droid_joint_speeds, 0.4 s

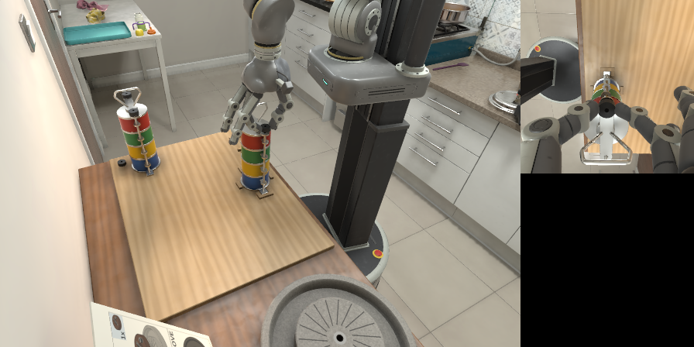R joints -26 10 8 131 -14 45 14, 377 217 258, 0 0 -100, 98 19 0, 20, tips 0 -23 175, 30 99 174, 0 20 177, -30 99 174. Torso joints 856. Base. Camera 569 918 701, -19 -74 -64, -97 24 1

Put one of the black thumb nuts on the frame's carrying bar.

[-0.22, 0.00, -0.23, 0.00, 0.06, 0.01, 1.81, 0.97, 0.000, 0.000, 0.000, 0.000, -0.004, 0.001, 0.000, 0.002, 0.001, 0.000, -0.007, 0.002, 0.000, 0.000, 0.000, 0.000]
